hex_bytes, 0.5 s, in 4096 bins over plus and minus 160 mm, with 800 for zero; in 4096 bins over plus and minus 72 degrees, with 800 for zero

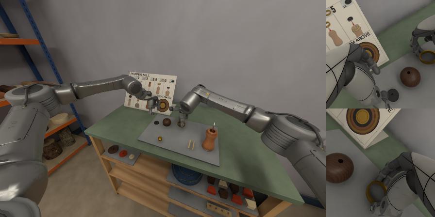R 120 436 568, -1 100 0, 12 0 99, 45, tips 14 20 134, 26 81 136, 7 82 135, -11 44 64. L -47 364 586, 20 98 -8, -45 2 -89, 24, tips 15 -22 122, 17 -79 124, 7 -47 80, -11 -43 71. Base. Head 17 30. Camera 461, 0 50 87, 100 0 0

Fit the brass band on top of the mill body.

74A7095FE800800800B478048097F48008008008008008007F98177DF800800800800800800C3B800800800800800800800800800800800800800800800800800
